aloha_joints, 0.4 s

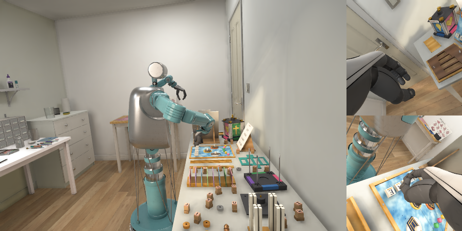R joints 4 86 -22 125 -73 54 110, 293 -293 68, 0 -1 -100, -4 100 -1, 0, tips 33 78 95, 29 110 121, 5 40 64. L joints 96 102 -58 129 98 -78 20, 360 399 334, 0 0 -100, -99 17 0, 20, tips 15 -29 124, 21 -64 125, 4 -64 125. Torso joints 296. Base. Camera -99 -1496 507, 19 97 -17, 98 -20 -8
[1.672, 1.778, -1.006, 2.251, 1.702, -1.367, 0.352, 0.21, 0.015, -0.029, 0.124, 0.021, -0.064, 0.125, 0.004, -0.064, 0.125, 0.071, 1.492, -0.385, 2.189, -1.277, 0.943, 1.923, 0.00, 0.033, 0.078, 0.095, 0.029, 0.110, 0.121, 0.005, 0.040, 0.064, 0.296, 0.000, 0.000, 0.000]

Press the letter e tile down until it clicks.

[1.672, 1.778, -1.005, 2.251, 1.701, -1.368, 0.352, 0.21, 0.015, -0.029, 0.124, 0.022, -0.064, 0.125, 0.004, -0.065, 0.125, -0.018, 1.733, -0.512, 2.160, -1.016, 0.647, 1.697, 0.00, 0.033, 0.078, 0.095, 0.029, 0.109, 0.121, 0.005, 0.041, 0.064, 0.296, 0.000, 0.000, 0.000]
